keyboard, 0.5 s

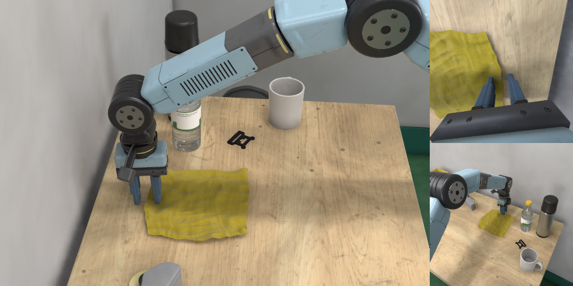R -133 862 922, 4 100 0, -100 4 0, 30. Camera 879, 0 62 78, 100 0 0

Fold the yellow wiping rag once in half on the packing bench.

> f5 w1 x5
